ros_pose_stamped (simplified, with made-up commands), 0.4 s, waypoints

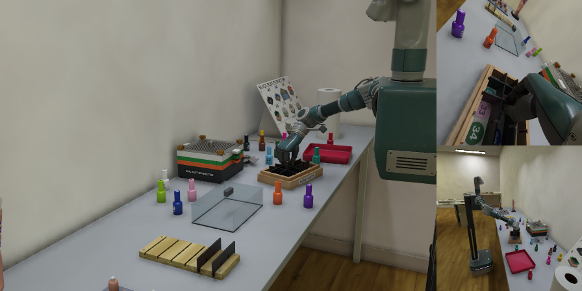R 429 -530 937, 5 8 -100, 52 85 10, 0, tips 15 38 124, 17 52 126, 7 45 63, -10 43 56, -22 42 51. Base. Camera 108 1100 1488, 34 -90 -27, -94 -35 -2
pose: {position: {x: 0.4294, y: -0.5297, z: 0.9370}, orientation: {x: 0.273, y: 0.961, z: 0.048, w: 0.014}}
gripper: {position: 0.0000}
thumb: {thumb_x: 0.0151, thumb_y: 0.0378, thumb_z: 0.1240}
index: {index_x: 0.0167, index_y: 0.0520, index_z: 0.1255}
middle: {middle_x: 0.0066, middle_y: 0.0447, middle_z: 0.0627}
ring: {ring_x: -0.0104, ring_y: 0.0427, ring_z: 0.0557}
little: {little_x: -0.0222, little_y: 0.0416, little_z: 0.0509}
base: {forward: 0.0000, left: 0.0000, turn_left: 0.000}

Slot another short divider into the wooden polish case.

pose: {position: {x: 0.4297, y: -0.5273, z: 0.9648}, orientation: {x: 0.273, y: 0.961, z: 0.048, w: 0.013}}
gripper: {position: 0.0011}
thumb: {thumb_x: 0.0150, thumb_y: 0.0327, thumb_z: 0.1242}
index: {index_x: 0.0162, index_y: 0.0574, index_z: 0.1256}
middle: {middle_x: 0.0066, middle_y: 0.0448, middle_z: 0.0637}
ring: {ring_x: -0.0102, ring_y: 0.0422, ring_z: 0.0560}
little: {little_x: -0.0217, little_y: 0.0417, little_z: 0.0512}
base: {forward: -0.0001, left: -0.0001, turn_left: 0.000}
